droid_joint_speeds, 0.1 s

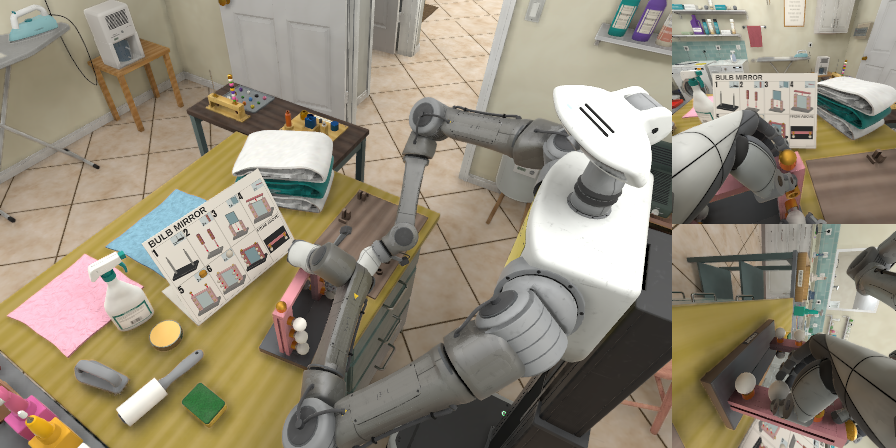R joints 73 36 -121 109 -39 -45 59, 531 38 120, 81 15 -57, -18 98 0, 27, tips 15 29 134, 25 72 136, 5 72 136, -11 47 60. L joints 38 44 -59 125 17 -66 101, 587 50 211, 7 -54 -84, -99 -12 0, 24, tips 15 -30 134, 26 -70 135, 5 -70 135, -12 -47 60. Torso joints 893. Base. Camera 157 669 1120, 35 -60 -72, -87 -50 -1

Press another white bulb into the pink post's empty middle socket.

[0.01, 0.00, 0.00, 0.02, 0.01, -0.01, -0.01, 0.75, 0.000, 0.000, 0.000, 0.001, 0.014, -0.007, -0.001, 0.011, -0.002, 0.000, 0.000, 0.000, 0.00, 0.00, 0.00, 0.00, 0.00, 0.00, 0.00, 0.92, 0.000, 0.000, 0.000, 0.000, 0.000, 0.000, 0.000, 0.000, 0.000, 0.000, 0.000, 0.000, 0.001, 0.000, 0.000, 0.00]
